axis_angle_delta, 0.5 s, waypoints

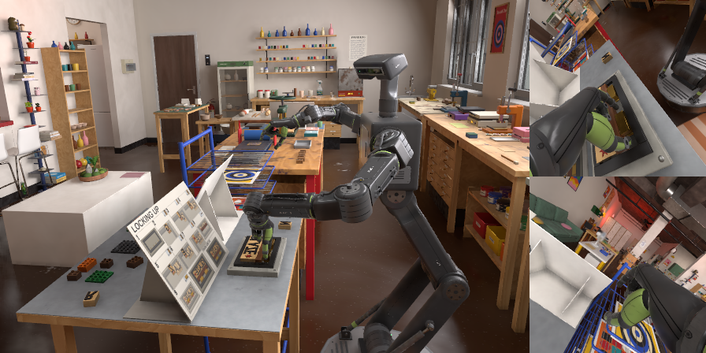R 471 -227 318, 50 7 -86, 86 5 50, 37, tips 15 11 124, 15 82 126, 6 44 74, -10 40 66, -22 40 59. L 447 279 51, 0 0 -100, 7 100 0, 39, tips 15 -9 125, 16 -83 126, 7 -44 73, -10 -40 62, -22 -39 56. Base. Camera 333 1561 657, 9 -96 -26, -100 -8 -2

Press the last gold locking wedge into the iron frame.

right position: 0.0 0.0 0.0; rotation: 0.37 -0.93 -0.01 0.1; gripper: 3.7; thumb: 0.0 0.0 0.0; index: 0.0 0.1 0.0; middle: 0.0 0.0 0.0; ring: 0.0 0.0 0.0; little: 0.1 0.0 -0.1
left position: -0.2 6.9 7.1; gripper: 5.0; thumb: 0.0 0.7 0.0; index: -0.1 -0.9 0.0; middle: 0.0 0.0 0.1; ring: 0.0 0.0 0.4; little: 0.0 0.0 0.3
base: 0.0 0.0 0.0
